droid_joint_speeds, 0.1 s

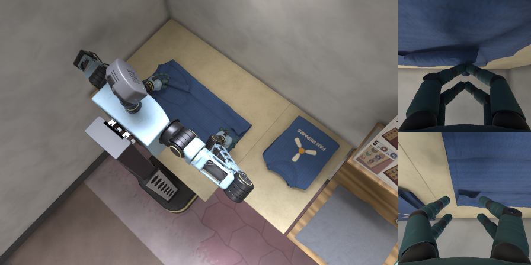R joints -12 83 -51 139 -9 -54 1, 311 -275 99, 57 0 -82, 0 100 0, 49, tips 19 -33 131, 19 33 131, -19 33 131, -19 -32 131. L joints 12 66 -80 120 -43 -59 21, 372 246 67, 83 0 -56, 0 100 0, 0, tips 19 9 130, 19 -6 129, -19 -6 129, -19 5 129. Torso joints 800. Base. Camera -104 -611 1700, 19 28 -94, 64 -76 -9

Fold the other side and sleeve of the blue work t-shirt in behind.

[0.00, 0.00, 0.00, 0.00, 0.00, 0.00, 0.00, 0.55, 0.000, 0.000, 0.000, 0.000, 0.000, 0.000, 0.000, 0.000, 0.000, 0.000, 0.000, 0.000, -0.02, 0.00, -0.01, 0.01, -0.02, -0.01, 0.01, 0.99, 0.000, 0.061, 0.020, 0.000, -0.090, 0.030, 0.000, -0.086, 0.030, 0.000, 0.087, 0.032, 0.000, 0.000, 0.000, 0.00]
